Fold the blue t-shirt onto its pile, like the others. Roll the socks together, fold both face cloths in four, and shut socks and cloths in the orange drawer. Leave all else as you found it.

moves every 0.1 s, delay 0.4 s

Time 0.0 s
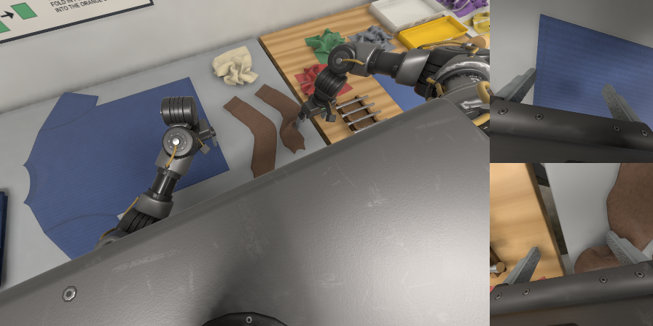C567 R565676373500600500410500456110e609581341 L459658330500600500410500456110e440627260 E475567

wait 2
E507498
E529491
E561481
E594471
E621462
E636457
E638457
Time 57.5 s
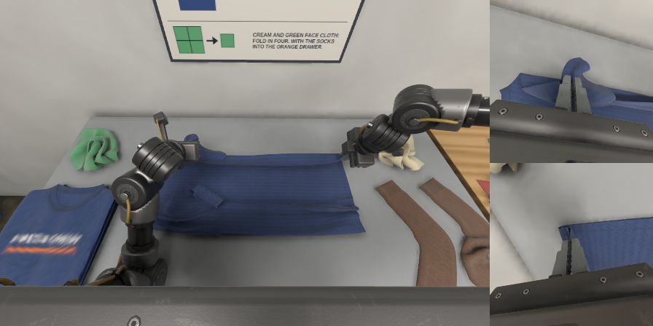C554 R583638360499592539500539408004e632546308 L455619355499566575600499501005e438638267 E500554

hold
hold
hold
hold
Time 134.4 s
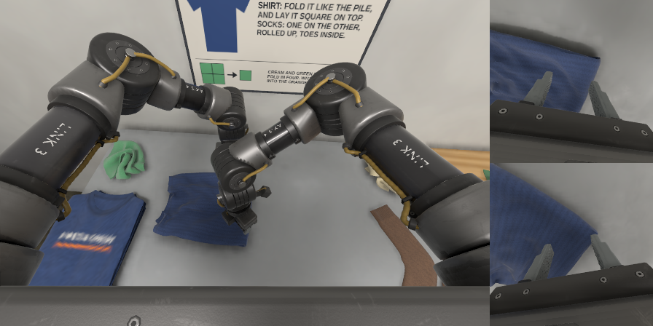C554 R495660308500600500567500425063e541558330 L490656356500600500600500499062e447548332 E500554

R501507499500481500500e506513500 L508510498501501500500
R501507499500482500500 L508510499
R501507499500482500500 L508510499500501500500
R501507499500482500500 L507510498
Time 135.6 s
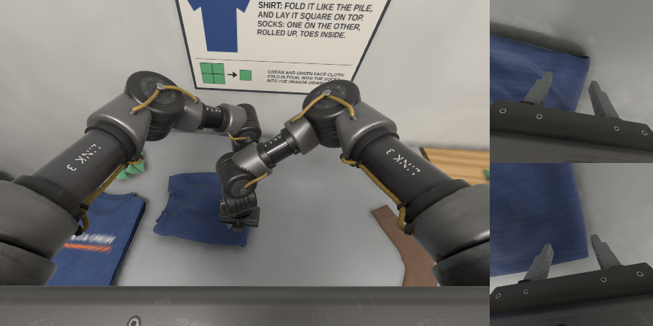C554 R496668308500600500599500488063e543565330 L498668354500600500600500496062e455562329 E500554

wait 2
R505505499500500503490 L506504499500500503492
R509510498500500506484 L511509498500500506486e527516489
R509513498500500506500 L511512497500500506500e525522488
R505514499501499505500 L507513498500500505500e520520488
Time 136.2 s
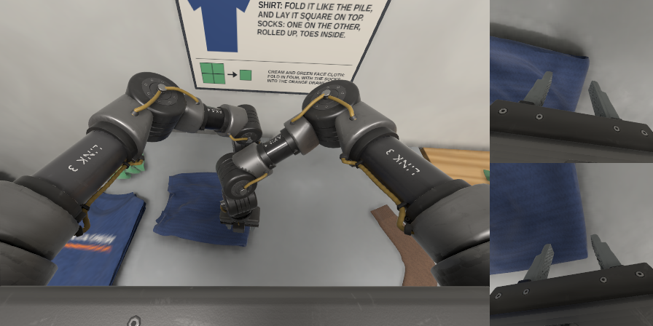C554 R496668307500600500600500492063e543565329 L499668354500600500600500496062e456562329 E500554

R501515500 L502516499500500503500e514518489
R499514500500500501500 L498516500e509517492
R499509500 L498510500
R500503500
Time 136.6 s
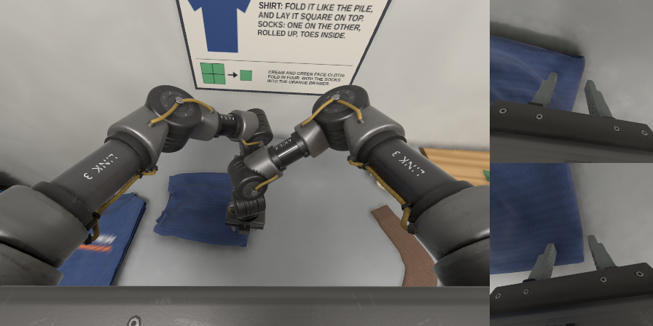C554 R499672307494600500599506492047e549569330 L502672354494600500600506496048e463568326 E500554

hold
hold
hold
R499501500
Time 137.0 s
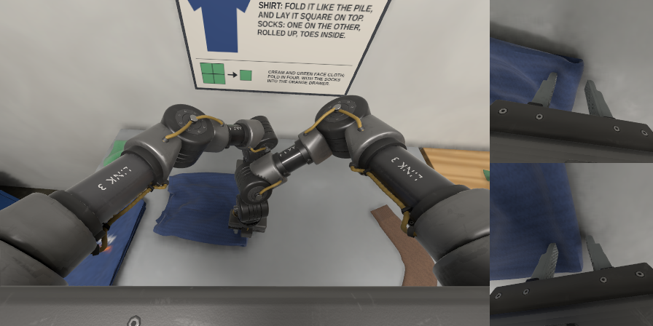C554 R499677307491600500599509493047e552574329 L503677354491600500600509496048e469575322 E500554

L500501500
R500502500 L500502500
R500502500 L500503500
R500502500
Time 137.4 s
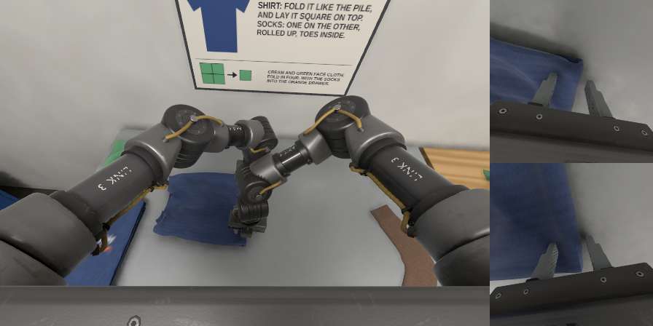C554 R499677307491600500599509493048e551574329 L503677354491600500600509496048e468575322 E500554

R500502500 L500502500
L500502500
R500501500
L500502500
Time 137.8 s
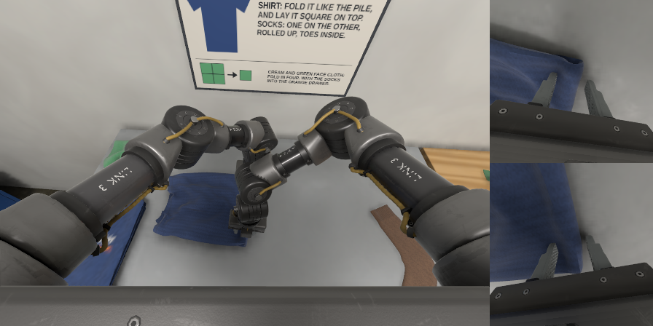C554 R499678307491600500599509493047e551574329 L502678354491600500600509496048e468575322 E500554

R500502500
hold
hold
R500501500500500500493 L500501500500500500493
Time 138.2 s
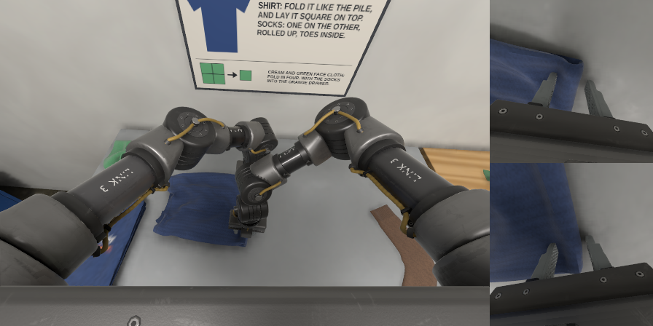C554 R499678307491600500599509493047e551575329 L503679354491600500600509496048e469576322 E500554

R499501500
R499501500500500499486 L499501500500500499486
hold
R500502500500500499493 L499502500500500500492
R500502500
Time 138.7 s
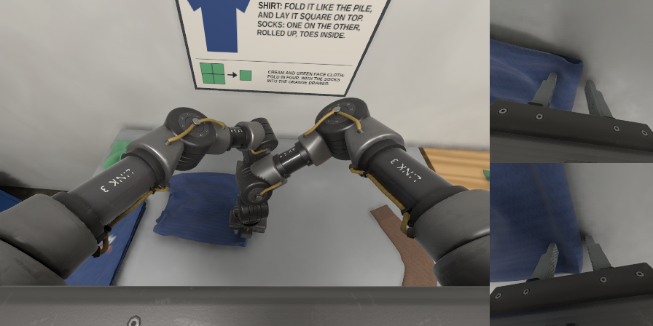C554 R499679307490600500599510493041e552575329 L502679354491600500599509496042e469576322 E500554

R500502500500500500492 L500502500499500500492
L499502500
R499503500499500499490 L498503500500500499492
L498503500
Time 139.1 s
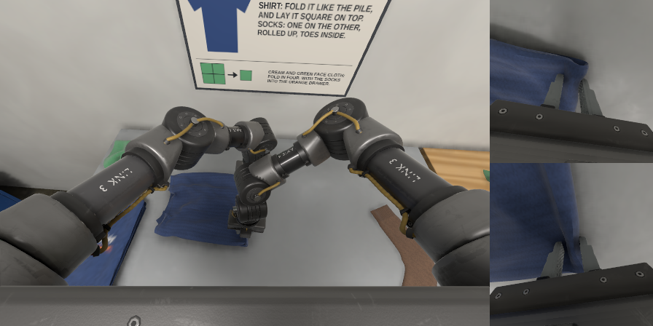C554 R498678307491600501599509493027e551575329 L502679354491600500599509496027e469576322 E500554

R498502500500500500492 L497503500500500500493
R498502500500500500492 L497502500500500500493
R498503501500500500495 L498503500
R498503501500500500495
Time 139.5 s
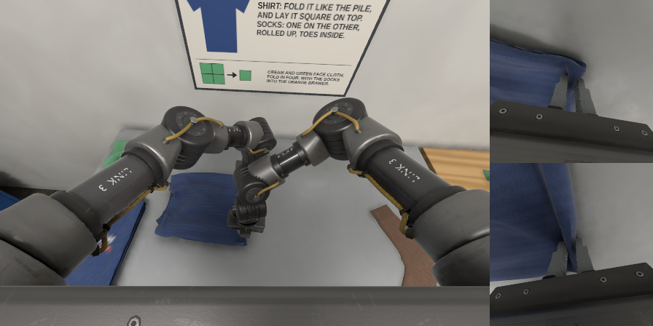C554 R498678307491600500599509493015e550575329 L502679354491600500600509496014e468576323 E500554

R498503500500500500495
R499503500 L499502500
R500503499
R500503499
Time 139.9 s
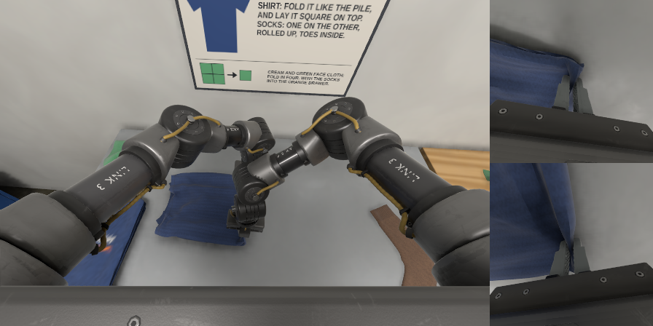C554 R497678307491600501599509493009e550574329 L501678354491600501600509496008e466575323 E500554

hold
hold
hold
hold
R500495499499500499500 L497493500499500499500
